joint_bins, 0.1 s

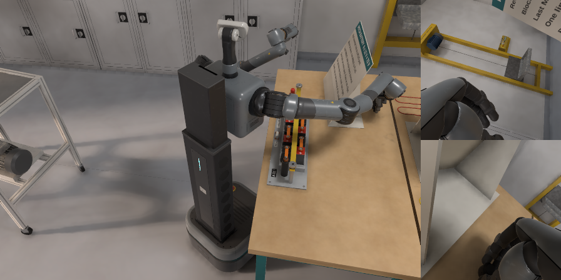R joints 58 59 -52 55 104 -58 -44, 705 -394 39, 0 0 -100, 75 66 0, 13, tips 17 28 123, 24 58 125, 6 56 124, -13 41 58. L joints 43 24 -31 110 -14 -88 16, 655 142 279, 53 49 -70, -85 28 -45, 20, tips 17 -28 123, 25 -65 124, 6 -65 124, -13 -40 66. Torso joints 580. Base. Camera -846 -915 1229, 46 56 -68, 73 -68 -7

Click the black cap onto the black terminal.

129 129 129 129 128 126 130 0 128 128 128 128 128 128 128 128 128 128 128 128 128 128 128 128 128 128 128 52 128 128 128 128 128 128 128 128 128 128 128 128 128 128 128 128
